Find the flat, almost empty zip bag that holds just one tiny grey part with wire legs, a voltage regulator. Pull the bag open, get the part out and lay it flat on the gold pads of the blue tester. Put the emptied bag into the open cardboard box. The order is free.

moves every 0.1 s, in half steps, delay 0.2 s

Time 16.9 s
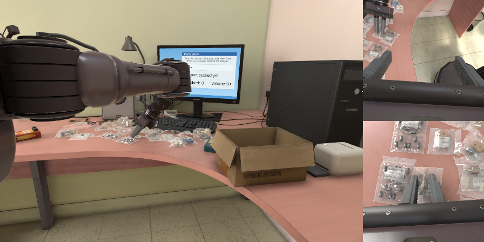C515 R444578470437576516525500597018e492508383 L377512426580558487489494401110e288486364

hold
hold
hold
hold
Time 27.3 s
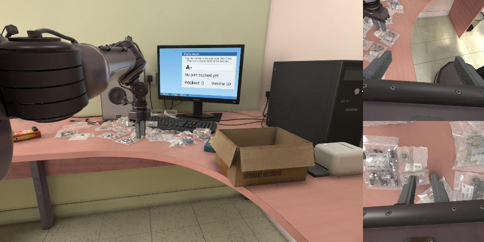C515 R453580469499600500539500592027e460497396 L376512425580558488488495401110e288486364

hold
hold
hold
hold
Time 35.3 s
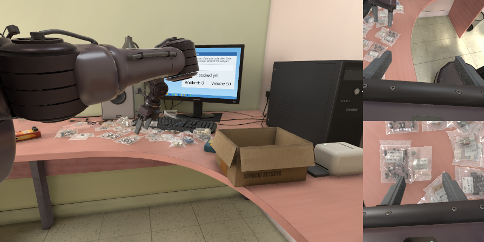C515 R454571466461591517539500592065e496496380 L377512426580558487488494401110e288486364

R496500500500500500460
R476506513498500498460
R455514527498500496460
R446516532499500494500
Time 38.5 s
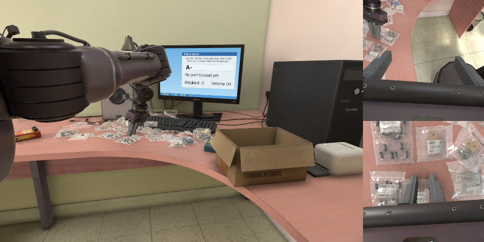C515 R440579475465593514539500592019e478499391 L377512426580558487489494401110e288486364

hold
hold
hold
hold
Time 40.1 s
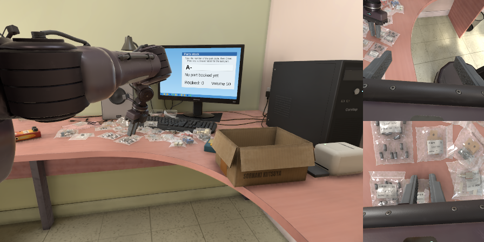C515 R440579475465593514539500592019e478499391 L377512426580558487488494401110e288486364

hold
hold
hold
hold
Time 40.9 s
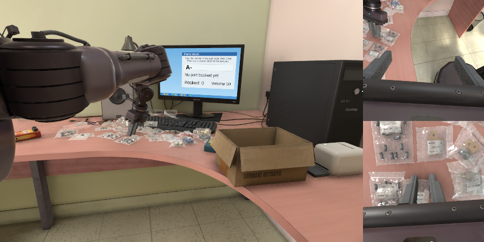C515 R440579475465592515539500592019e478499391 L377512426580558487488494401110e288486364

R502506498500500500495
hold
hold
hold
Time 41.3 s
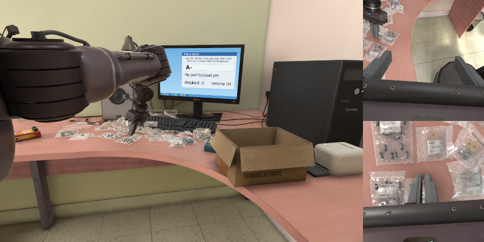C515 R440579475465592515539500592001e478499391 L377512425580558487489494401110e288486364

hold
hold
hold
hold
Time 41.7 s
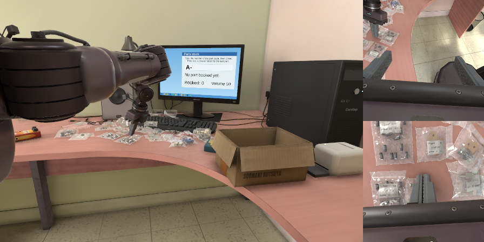C515 R440579475465592515539500592000e478499391 L377512426580558487489494401110e288486364

hold
hold
hold
hold
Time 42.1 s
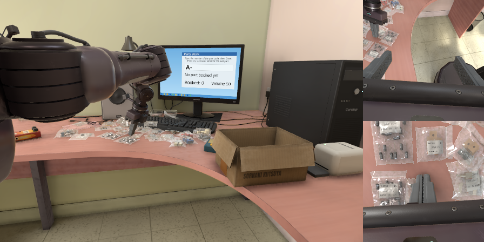C515 R440579475465592515539500592000e478499391 L377512426580558487489494401110e288486364

hold
hold
hold
hold
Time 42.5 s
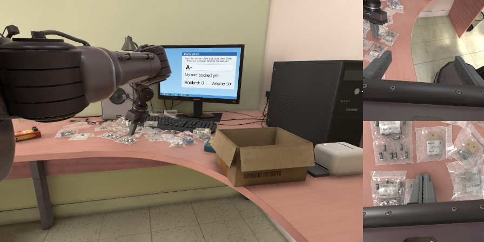C515 R440579475465592515539500592000e478499391 L377512426580558487488494401110e288486364

hold
hold
hold
hold
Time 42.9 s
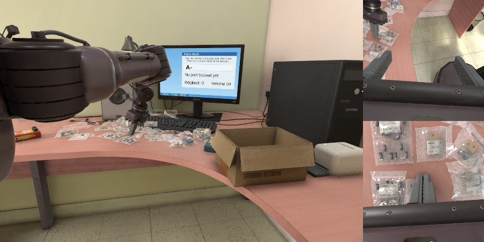C515 R440579475465592515539500592000e478499391 L377512426580558487488494401110e288486364

hold
hold
hold
hold
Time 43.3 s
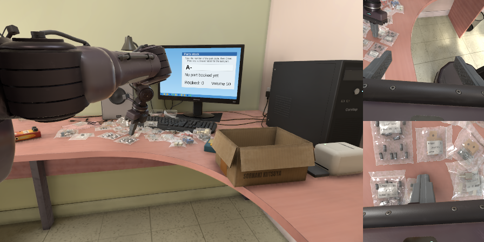C515 R440579475465592515539500592000e478499391 L377512426580558487489494401110e288486364

hold
hold
hold
hold
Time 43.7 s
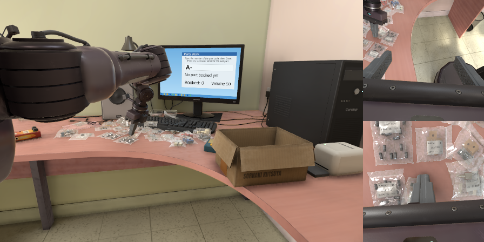C515 R440579475465592515539500592000e478499391 L377512426580558487488494401110e288486364

hold
hold
hold
hold
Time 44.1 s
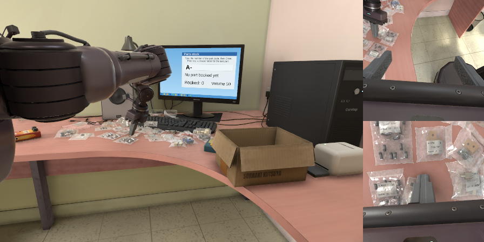C515 R440579475465592515539500592000e478499391 L377512426580558487489494401110e288486364

hold
hold
hold
hold
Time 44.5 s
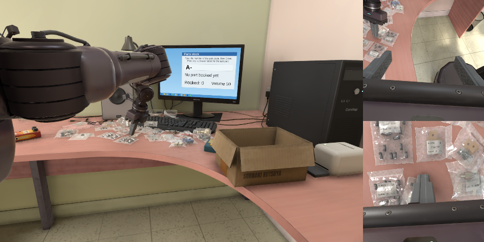C515 R440579475465592515539500592000e478499391 L377512426580558487489494401110e288486364

hold
hold
hold
hold
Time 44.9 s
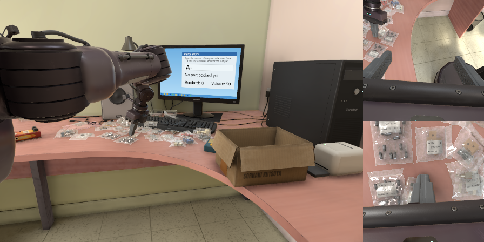C515 R440579475465592515539500592000e478499391 L377512426580558487489494401110e288486364

hold
hold
hold
hold
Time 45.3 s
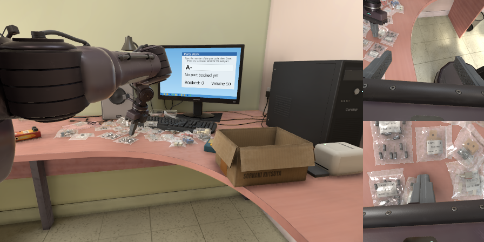C515 R440579475465592515539500592000e478499391 L377512426580558487489494401110e288486364

hold
hold
hold
hold
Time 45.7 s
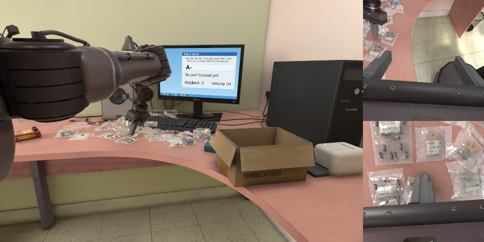C515 R440579475465592515539500592000e478499391 L377512426580558487489494401110e288486364

hold
R500504496
hold
hold
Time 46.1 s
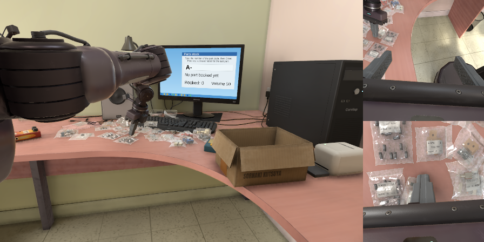C515 R440579475465593515539500592000e478499391 L377512426580558487488494401110e288486364

R502504496
hold
hold
hold
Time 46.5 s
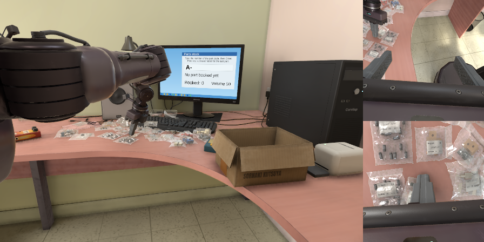C515 R440579475465593515539500592000e478499391 L377512426580558487489494401110e288486364

R502498498
R504492502
R504486504
R502480502
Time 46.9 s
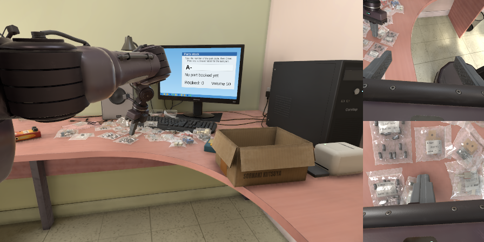C515 R440578476465593514539500592000e477499391 L377512426580558487488494401110e288486364

R500472500502500502500
R496466498503500506500
R496460498503500508500
R498460500503500508500
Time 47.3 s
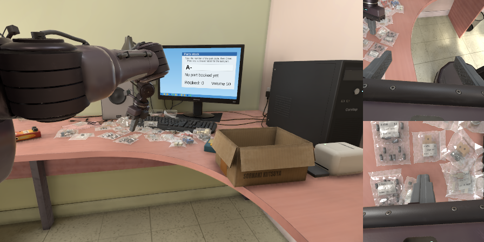C515 R440573477463592515539500592000e477497391 L377512426580558487489494401110e288486364

R496476498
R498492496
hold
hold
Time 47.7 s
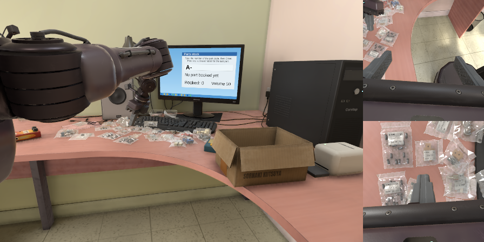C515 R440567477460590517539500592000e479495390 L377512426580558487489494401110e288486364

hold
hold
hold
hold
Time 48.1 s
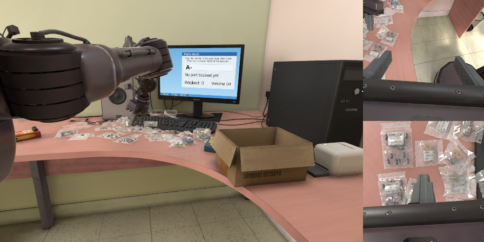C515 R440567477460590517539500592000e479495390 L377512426580558487489494401110e288486364

hold
R503500494502500500540
R514504483502500502540
R528508469502500504540
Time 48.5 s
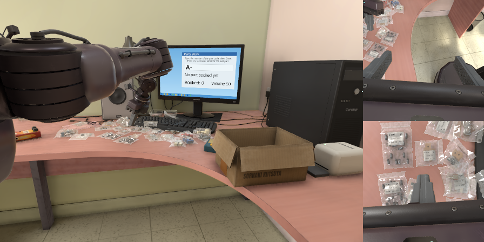C515 R441568477460590517539500592000e480495390 L377512426580558487489494401110e288486364

R532508463503500506540
R534508464503500506540
R532508465501500506540
R530508467501500506537
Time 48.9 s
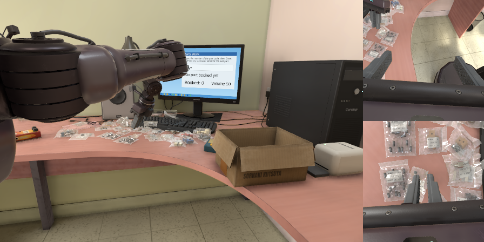C515 R447569470456588519539499592027e493497383 L377512426580558487488494401110e288486364

R518504480
R505500492
hold
hold
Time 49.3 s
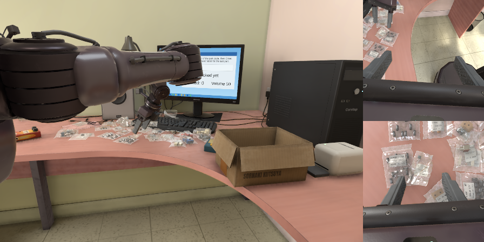C515 R452571466454586520539500592064e498498378 L377512426580558487488494401110e288486364

hold
hold
hold
R498496498
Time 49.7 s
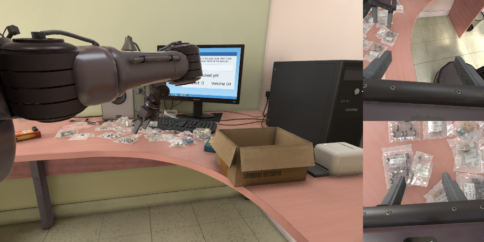C515 R452571466454587519539500592064e498498379 L377512426580558487488494401110e288486364

hold
hold
hold
hold
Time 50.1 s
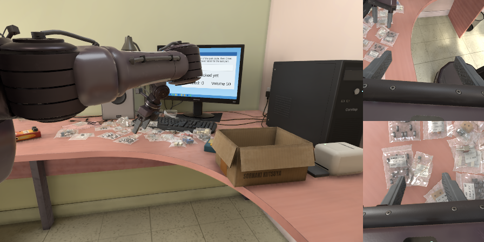C515 R451571466454587519539500592064e498498379 L377512426580558487488494401110e288486364

hold
R504496496489510505460
R508496497479520512460
R508496497476522513460
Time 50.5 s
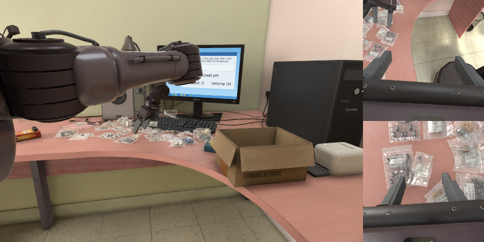C515 R452570466453586518542504591064e498498379 L377512426580558487489494401110e288486364

R510496497475522511500
R510496497475522511500
R509496495477522511461
R509496495476522513500
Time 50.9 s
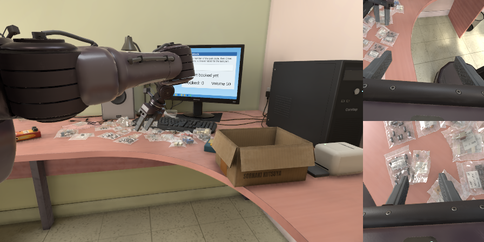C515 R454570466447584510555525580038e492499383 L377512426580558487489494401110e288486364

R508494497474522513500e454496529
R506494497475522511500e455494525
R508492497477522511500
R508494497477522511500
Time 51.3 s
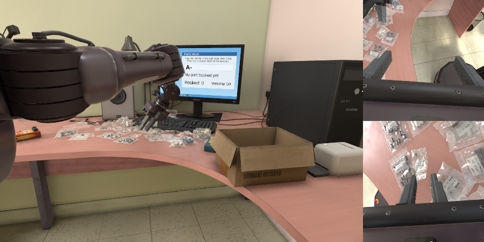C515 R457569466440580503564545562014e485498388 L377512426580558487489494401110e288486364

R508496497477522511500
R506496497476522513500
R506496497476522513500
R501502494475522509500
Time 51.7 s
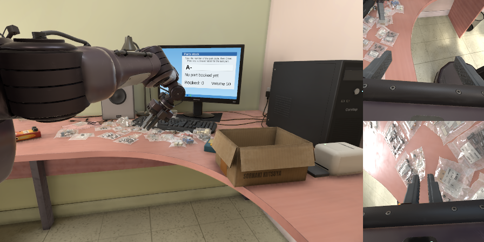C515 R459568467433574500568561541013e477501391 L377512426580558487489494401110e288486364

R493510493473522507500
R485516494471520505500
R483522494472516501500e483526506
R487514494484510500500
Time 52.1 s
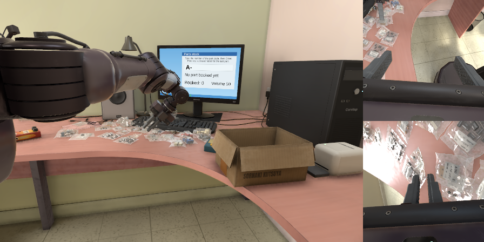C515 R458570467429570495569571515013e474506393 L377512426580558487489494401110e288486364

hold
hold
hold
hold
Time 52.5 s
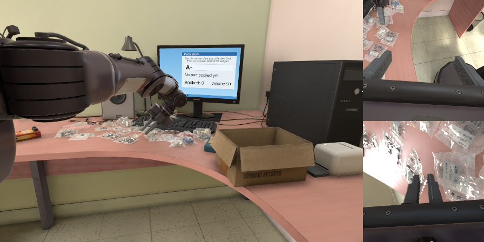C515 R457573466428569493569572507013e473507393 L377512426580558487489494401110e288486364

hold
hold
hold
R497500494
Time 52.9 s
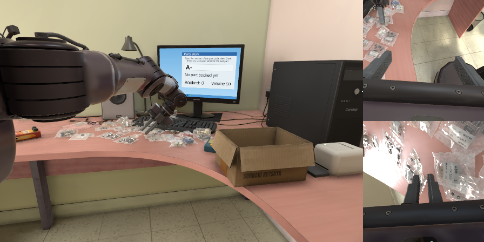C515 R457573466428569493569572507013e473507393 L377512426580558487489494401110e288486364

R495506493
R492512495
R489512495
R485508494
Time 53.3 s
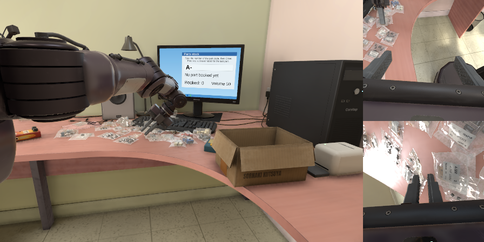C515 R456574466428569493569572507013e473508393 L377512426580558487489494401110e288486364

R485506494
R485506494
hold
hold
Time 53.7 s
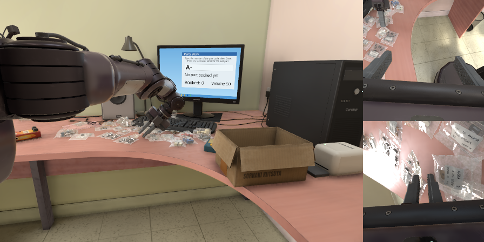C515 R453576466428569493569572507013e472508393 L377512426580558487489494401110e288486364

hold
R499496494500500500497
R499496494500500500497
R498498496
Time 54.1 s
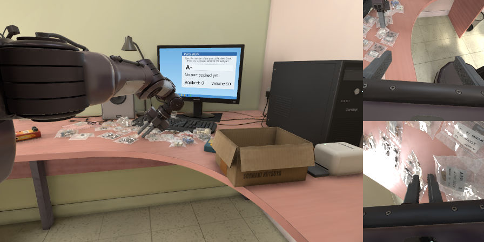C515 R453576466428569493569572507013e472508393 L377512426580558487488494401110e288486364

R498498496500500500497
hold
R498498496500500500497
hold
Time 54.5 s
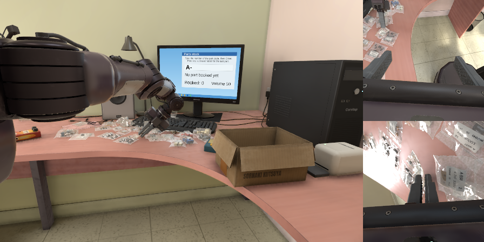C515 R453576466428569493569572506005e472508393 L377512426580558487489494401110e288486364

hold
hold
hold
R497482494
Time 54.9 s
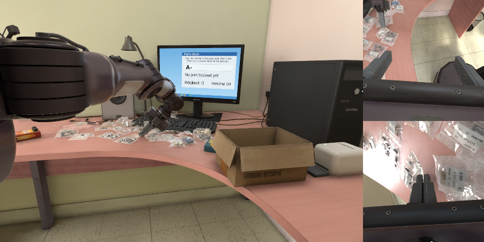C515 R453577466428569493569572506001e472509393 L377512426580558487489494401110e288486364

R497468492502500500500
R495462489512494503500
R492460485521486508500e519480494
R490458483523482511500e521482492
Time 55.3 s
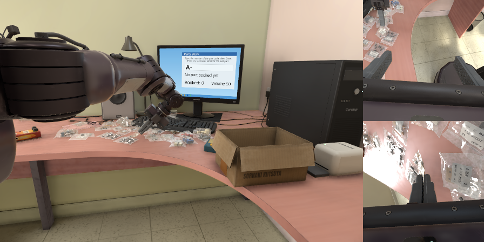C515 R452571465428569494568573511001e475504392 L377512426580558487488494401110e288486364

R490462485521482510500
R491476489513488506500
R495490493
hold
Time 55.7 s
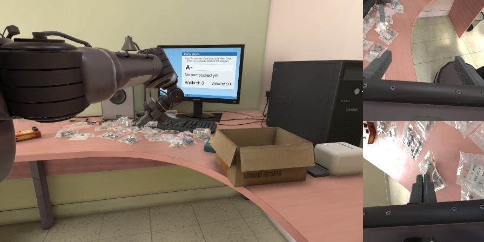C515 R450564463424565496561574529001e480500390 L377512426580558487488494401110e288486364

hold
hold
hold
hold
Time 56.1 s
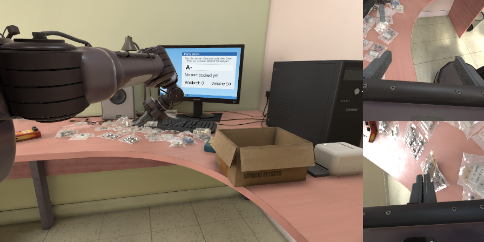C515 R450564463424565495561574529001e480500390 L377512426580558487489494401110e288486364

hold
hold
hold
hold
